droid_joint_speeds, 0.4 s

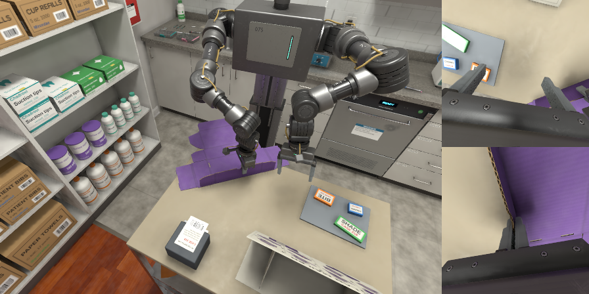R joints 73 -4 -100 68 -75 -13 36, 500 18 50, 1 2 -100, -81 -59 -2, 3. L joints 103 21 -123 102 -67 -6 -17, 553 224 182, 19 15 -97, -10 -98 -17, 105. Torso joints 904. Base. Camera 1163 140 895, -65 -23 -72, -34 94 1

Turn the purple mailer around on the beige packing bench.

[0.11, -0.05, -0.19, -0.25, 0.05, 0.33, 0.46, 1.00, 0.00, 0.00, 0.00, 0.01, 0.00, 0.00, 0.00, 0.05, 0.000, 0.000, 0.000, 0.000]
